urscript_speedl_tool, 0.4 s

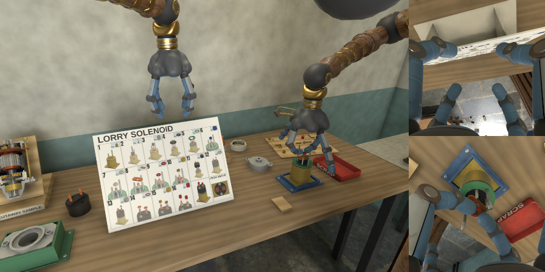R 357 441 756, 0 100 0, 94 0 33, 12, tips 0 -16 162, 132 0 168, 0 16 163, -132 0 169. L -106 240 713, 0 100 0, 62 0 78, 86, tips 0 52 179, 53 0 179, 0 -53 179, -53 0 179. Base. Camera 569, -1 43 90, 100 3 0

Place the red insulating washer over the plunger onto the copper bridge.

speedl(in_tool([0.000, 0.000, 0.015, 0.00, 0.00, 0.00]), a=5) # right
rq_move(255) # right
set_thumb([0.000, 0.000, 0.000]) # right
set_index([0.000, 0.000, 0.000]) # right
set_middle([0.000, 0.000, 0.000]) # right
set_ring([0.000, 0.000, 0.000]) # right
speedl(in_tool([0.000, 0.000, 0.000, 0.00, 0.00, 0.00]), a=5) # left
rq_move(143) # left
set_thumb([0.000, 0.000, 0.000]) # left
set_index([0.000, 0.000, 0.000]) # left
set_middle([0.000, 0.000, 0.000]) # left
set_ring([0.000, 0.000, 0.000]) # left
set_base([0.000, 0.000, 0.000])
